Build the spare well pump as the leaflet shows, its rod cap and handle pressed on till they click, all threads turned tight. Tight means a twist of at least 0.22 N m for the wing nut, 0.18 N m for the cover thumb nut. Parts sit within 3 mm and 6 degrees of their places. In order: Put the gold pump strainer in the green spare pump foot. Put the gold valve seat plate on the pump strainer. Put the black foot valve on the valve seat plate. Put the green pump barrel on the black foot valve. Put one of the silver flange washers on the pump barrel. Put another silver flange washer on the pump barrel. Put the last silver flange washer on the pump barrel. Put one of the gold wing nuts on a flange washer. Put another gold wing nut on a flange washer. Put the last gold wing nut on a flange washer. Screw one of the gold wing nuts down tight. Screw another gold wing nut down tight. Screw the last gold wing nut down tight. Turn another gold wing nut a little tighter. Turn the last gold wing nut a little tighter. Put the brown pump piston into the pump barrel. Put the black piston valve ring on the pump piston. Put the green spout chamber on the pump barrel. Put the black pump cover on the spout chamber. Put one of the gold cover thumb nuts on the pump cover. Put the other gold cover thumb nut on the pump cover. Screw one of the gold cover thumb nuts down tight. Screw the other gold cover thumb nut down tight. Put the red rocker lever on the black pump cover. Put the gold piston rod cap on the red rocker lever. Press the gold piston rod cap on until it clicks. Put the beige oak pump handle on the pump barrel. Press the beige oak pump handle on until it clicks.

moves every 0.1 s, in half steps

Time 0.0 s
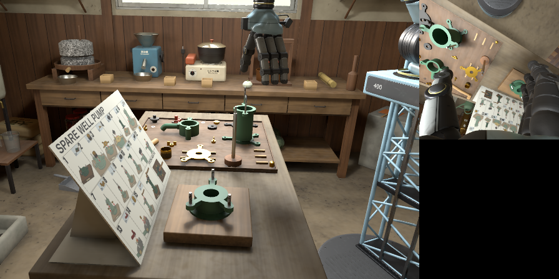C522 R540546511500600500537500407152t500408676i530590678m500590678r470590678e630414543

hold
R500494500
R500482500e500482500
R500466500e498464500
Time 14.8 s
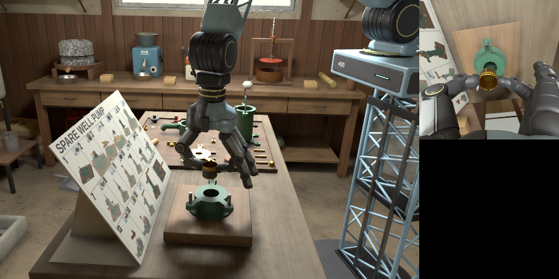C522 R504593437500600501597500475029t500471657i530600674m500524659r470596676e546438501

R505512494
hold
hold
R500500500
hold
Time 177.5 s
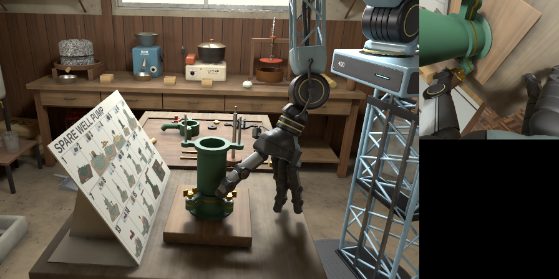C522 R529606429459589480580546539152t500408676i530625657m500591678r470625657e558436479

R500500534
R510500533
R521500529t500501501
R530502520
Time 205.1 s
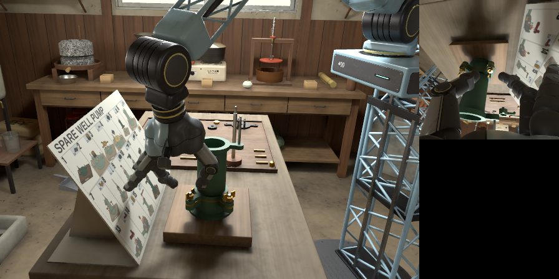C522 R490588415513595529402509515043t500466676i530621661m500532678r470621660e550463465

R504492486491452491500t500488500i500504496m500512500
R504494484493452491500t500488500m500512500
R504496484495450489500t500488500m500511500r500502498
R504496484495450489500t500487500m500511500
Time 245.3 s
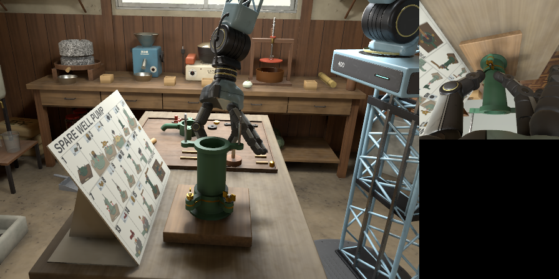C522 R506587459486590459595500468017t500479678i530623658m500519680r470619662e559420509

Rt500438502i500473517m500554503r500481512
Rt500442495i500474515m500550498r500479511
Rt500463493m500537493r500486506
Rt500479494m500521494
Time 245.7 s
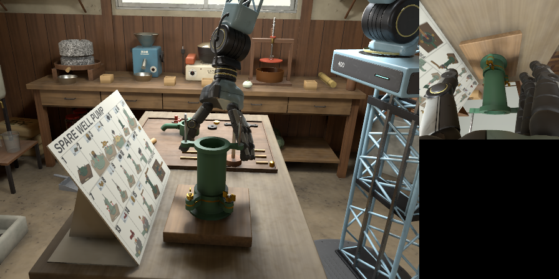C522 R506587459486590459595500468147t500414679i530592678m500584681r470590680e559420509

Rt500489496
Rr500501498
R500488500502500500500t500498499
R500460500506500499500
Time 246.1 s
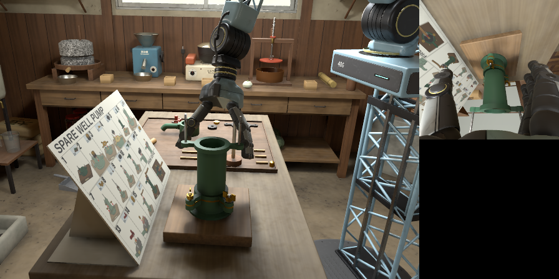C522 R506585459486591460595500468152t500407676i530591678m500590678r470590678e560419509

R500436498508500497500e566458453
R502430496511500495500e570458454
R500434500513500495500
R498434500513500495500
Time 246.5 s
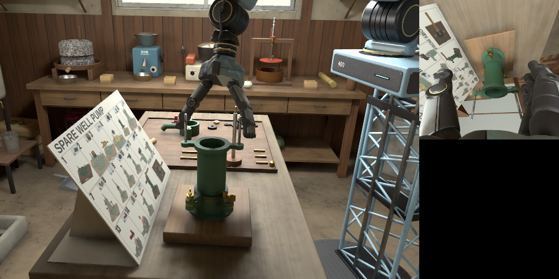C522 R506570459489594467595500468152t500407676i530591678m500590678r470590678e575411499

R498430498515500496500
R498426498517500496500
R498424498517500496500
R498418498519500494500
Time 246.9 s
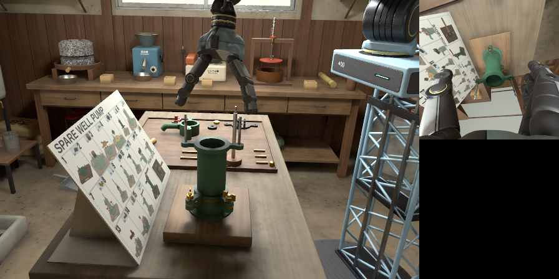C522 R506554459492597477595500468152t500407676i530591678m500590678r470590678e589405491

R498404498521500492500
R498392496523500493500e556482484
R498386496525500493500e549484492
R498388498523500495500e541488493
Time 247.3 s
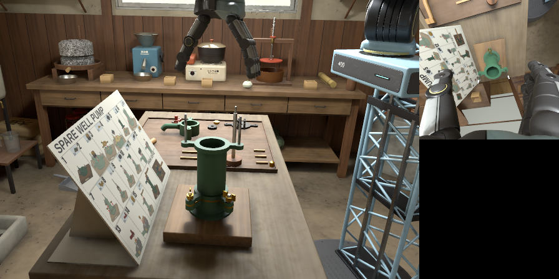C522 R506531458497600493595500468152t500407676i530591678m500590678r470590678e601401488

R498408498517500496500e534494482
R498434498511500495500e528502471
R498464498506500497500e517506472
R498484498e510506479
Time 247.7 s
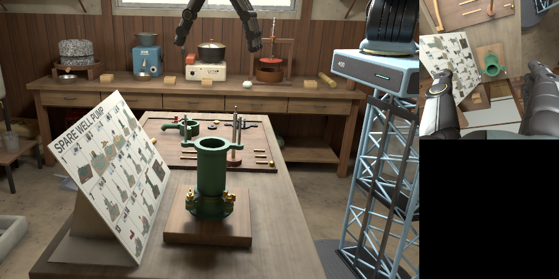C522 R506518458500600500595500468152t500407676i530591678m500590678r470590678e607400484

Re508506483
hold
R500500500
hold
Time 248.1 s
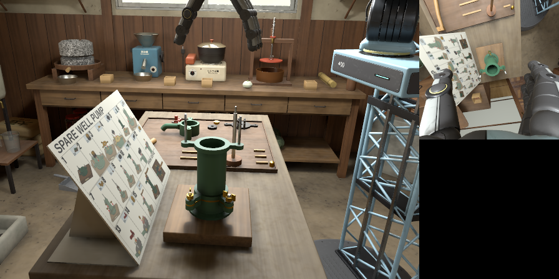C522 R506518458500600500595500468152t500407676i530591678m500590678r470590678e608401482

hold
hold
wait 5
R498502500
R496502502496498502500
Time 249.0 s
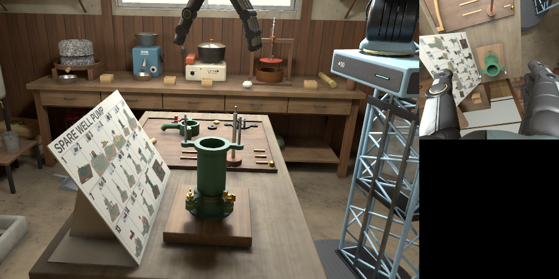C522 R506518458500600499595500468152t500407676i530591678m500590678r470590678e608401482

R496504502494498501500
R494504503494498501500
R492506503494498503500
R490506503492498503500
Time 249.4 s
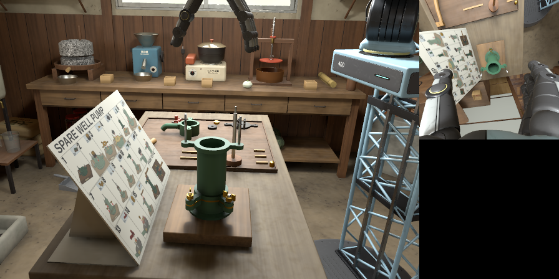C522 R504520458498600494595500470152t500407676i530591678m500590678r470590678e607400484

R489506505489498505500
R487506507487498505500
R485506508487498507500
R483506508487498509500
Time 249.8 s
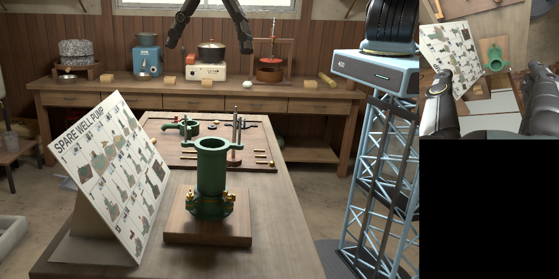C522 R501521460494599486596502471152t500407676i530591678m500590678r470590678e606399487

R483506510487498509500
R478504514487498511500
R476504515487498511500
R476504519486498513500
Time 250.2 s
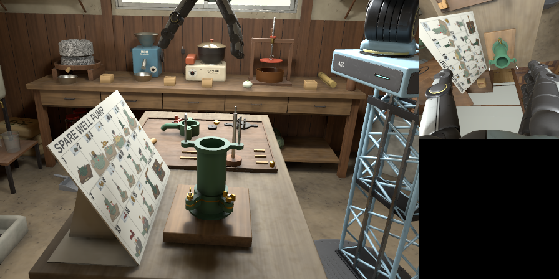C522 R496522462487596476596506473152t500407676i530591678m500590678r470590678e604398492

R475502521488500515500
R475502527488502515500
R472500531488502517500
R470500537490504517500
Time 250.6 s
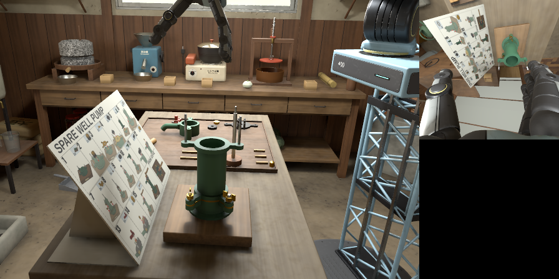C522 R490522468475592468594515470152t500407676i530591678m500590678r470590678e603396498

R471498541492504519500
R472498547496506520500
R472498553498508520500
R473498561498508520500
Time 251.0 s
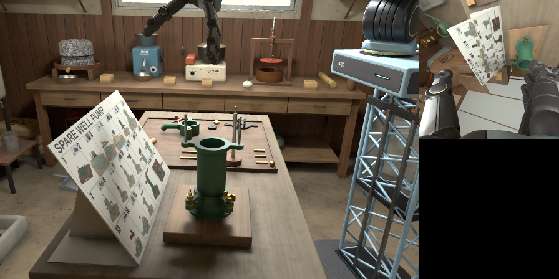C522 R483522479461586467590528465152t500407676i530591678m500590678r470590678e603395505

R476500568500510520500
R479498574504512519500
R483500581508512517500
R486502587510514517500
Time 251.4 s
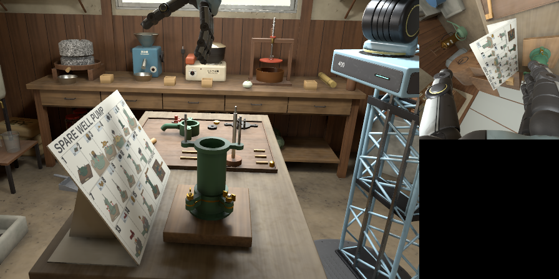C522 R478522496447581474582541459152t500407676i530591678m500590678r470590678e604393512

R485504591514518518500
R488500589516520516500
R487498575515522514500
R485494561513524512500
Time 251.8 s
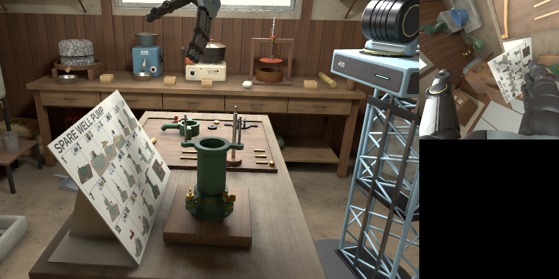C522 R476522513436576489571553454152t500407676i530591678m500590678r470590678e605391518

R486492553509526509500
R491488543507526507500
R497488540506528505500e503498506
R504492539504528500500e503498508
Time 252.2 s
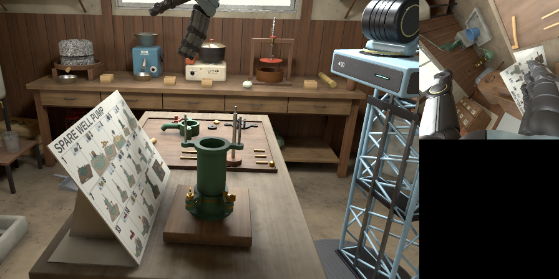C522 R474519525432573509557559443152t500407676i530591678m500590678r470590678e606391520

R512496540504528496500
R518500536505526494500
R526504533505526493500
R533508530503526488500
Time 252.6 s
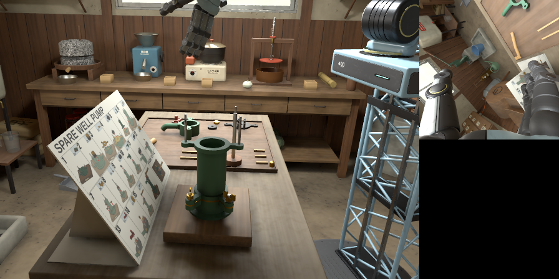C522 R479520533439576524547559434152t500407676i530591678m500590678r470590678e606391522

R537510524502524486500
R542510521500522484500
R545512515500522484500
R547510507498518482500
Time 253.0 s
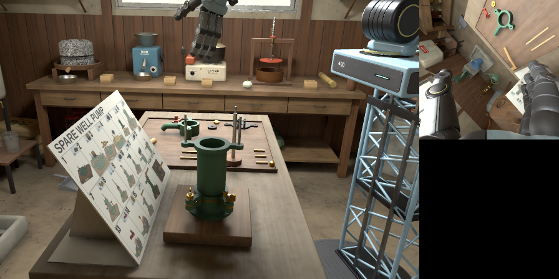C522 R489522537453582532542553427152t500407676i530591678m500590678r470590678e608390523

R548508504498514480500
R546506499496510479500
R543504495494508479500
R540502488494504479500
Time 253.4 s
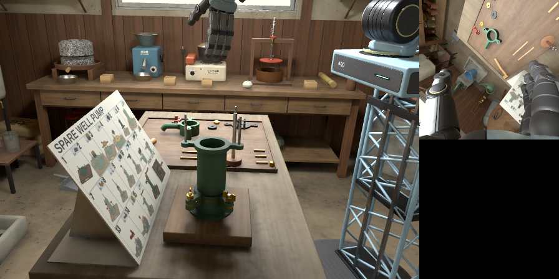C522 R498524537466588533544545423152t500407676i530591678m500590678r470590678e610389525

R536498484492500479500
R534496482490496481500
R533494480490496483500
R531494477490496483500
